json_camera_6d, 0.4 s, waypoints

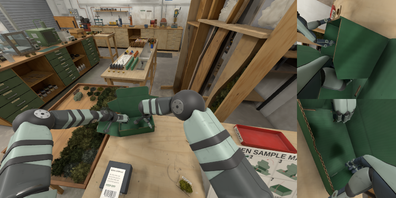R 1 173 700, 34 84 42, -34 -31 89, 78, tips 12 -9 104, 18 82 106, 3 81 105, -10 79 102. L -178 178 763, 0 44 90, -99 14 -7, 0, tips 17 -39 101, 13 -48 105, 2 -41 104, -10 -40 100. Base. Head 0 43. Camera 665, 0 -73 -68
{"right": {"position": [0.001, 0.173, 0.700], "rotation": [-0.878, 0.443, -0.185, -0.341, -0.306, 0.889], "gripper": 0.078, "thumb": [0.012, -0.009, 0.104], "index": [0.018, 0.082, 0.106], "middle": [0.003, 0.081, 0.105], "ring": [-0.010, 0.079, 0.102]}, "left": {"position": [-0.178, 0.178, 0.763], "rotation": [0.150, 0.888, -0.435, -0.989, 0.136, -0.065], "gripper": 0.000, "thumb": [0.017, -0.039, 0.101], "index": [0.013, -0.048, 0.105], "middle": [0.002, -0.041, 0.104], "ring": [-0.010, -0.040, 0.100]}, "base": [0.000, 0.000, 0.000], "head": [0.001, 0.749]}

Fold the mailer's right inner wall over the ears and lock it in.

{"right": {"position": [0.005, 0.176, 0.687], "rotation": [-0.837, 0.470, -0.280, -0.408, -0.196, 0.892], "gripper": 0.077, "thumb": [0.012, -0.006, 0.105], "index": [0.018, 0.085, 0.105], "middle": [0.003, 0.084, 0.105], "ring": [-0.011, 0.083, 0.103]}, "left": {"position": [-0.182, 0.201, 0.772], "rotation": [0.140, 0.875, -0.464, -0.990, 0.115, -0.081], "gripper": 0.000, "thumb": [0.016, -0.057, 0.092], "index": [0.017, -0.030, 0.098], "middle": [0.004, -0.034, 0.100], "ring": [-0.010, -0.039, 0.100]}, "base": [0.000, 0.000, 0.000], "head": [0.001, 0.748]}
